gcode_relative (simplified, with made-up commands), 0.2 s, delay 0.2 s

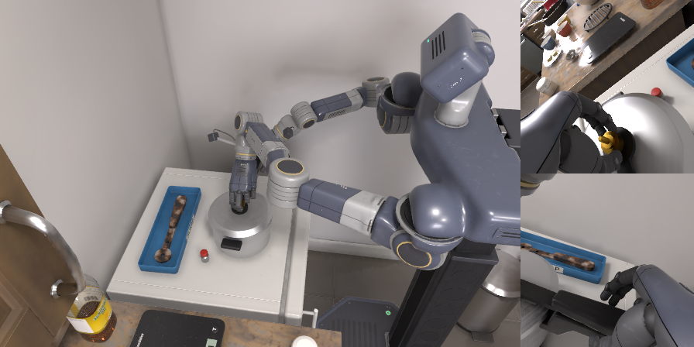R 502 -231 1004, 19 35 -92, 98 -11 17, 44, tips 15 17 125, 23 76 125, 7 76 125, -10 40 66, -21 39 60. L 517 -56 1017, 0 0 -100, -1 -100 0, 23, tips 16 -29 124, 24 -66 125, 7 -68 125, -10 -40 64, -21 -39 59. Base. Camera 312 736 1894, 13 -72 -68, -99 -15 -2

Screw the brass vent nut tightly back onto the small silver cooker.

T2 G91 G1 X-0.3 Y0.2 Z0.2 A0.0 B0.0 C-21.7 S6.8
T2 M100 (thumb) -0.9 -2.6 -1.0
T2 M100 (middle) 0.7 0.9 -0.4
T2 M100 (ring) 0.0 0.1 -1.1
T2 M100 (little) 0.0 0.0 -0.9
